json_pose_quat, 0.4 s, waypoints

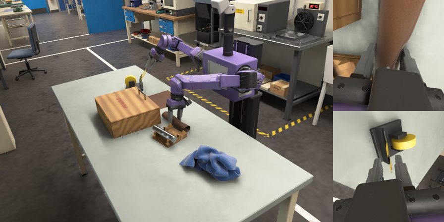R 447 -335 1039, 57 -25 -79, 72 -31 62, 25. L 544 167 902, 18 0 -98, -98 -3 -18, 48. Base. Camera 1118 1264 1644, -38 -79 -48, -88 47 -8
{"right": {"position": [0.447, -0.335, 1.039], "rotation": [0.275, 0.788, 0.521, 0.179], "gripper": 0.025}, "left": {"position": [0.544, 0.167, 0.902], "rotation": [0.063, -0.716, 0.692, -0.062], "gripper": 0.048}, "base": [0.000, 0.000, 0.000]}

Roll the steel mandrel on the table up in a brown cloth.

{"left": {"position": [0.549, 0.168, 0.903], "rotation": [0.063, -0.716, 0.692, -0.063], "gripper": 0.038}}
